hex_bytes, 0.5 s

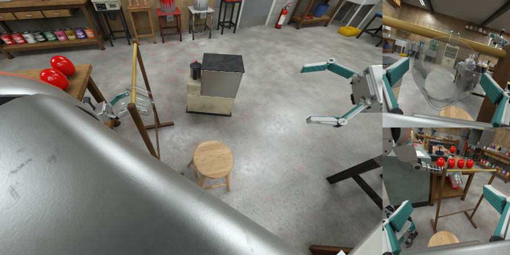R 309 248 308, -95 24 21, 11 -36 92, 144. L -321 496 547, 93 -24 29, 28 -7 -96, 144. Camera 1379, 0 79 61, 100 0 0

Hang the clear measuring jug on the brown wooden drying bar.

8008007FF80080080000285181A4D381E435803000
